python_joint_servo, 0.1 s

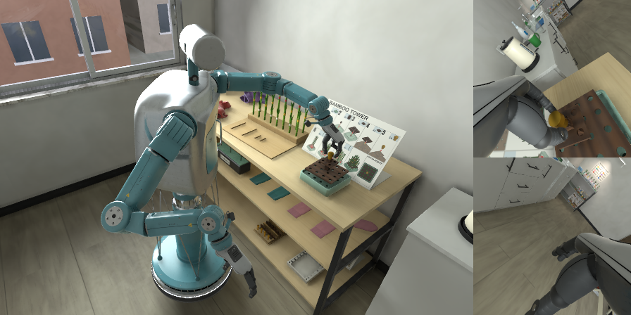R joints -30 42 35 129 29 -74 41, 324 -502 58, -1 -1 -100, 82 -58 0, 96, tips 15 -12 123, 21 106 124, 4 106 125. L joints 93 26 -90 71 74 -52 22, 650 105 158, 0 1 -100, -88 48 1, 18, tips 15 -24 124, 15 -69 126, 7 -45 62. Torso joints 296. Base. Camera 372 -1024 879, -10 81 -57, 99 14 2
right.servo_j([-0.530, 0.726, 0.615, 2.251, 0.508, -1.293, 0.712])
right.gripper.move(0.096)
right.move_thumb(0.015, -0.012, 0.123)
right.move_index(0.021, 0.106, 0.124)
right.move_middle(0.004, 0.106, 0.125)
left.servo_j([1.630, 0.449, -1.579, 1.243, 1.292, -0.904, 0.377])
left.gripper.move(0.018)
left.move_thumb(0.015, -0.024, 0.124)
left.move_index(0.015, -0.069, 0.126)
left.move_middle(0.007, -0.045, 0.062)
torso.move(0.296)
base.move(0.000, 0.000, 0.000)

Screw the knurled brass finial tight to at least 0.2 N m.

left.servo_j([1.609, 0.396, -1.547, 1.315, 0.964, -1.135, 0.980])
left.gripper.move(0.019)
left.move_index(0.015, -0.070, 0.126)
left.move_middle(0.007, -0.045, 0.065)
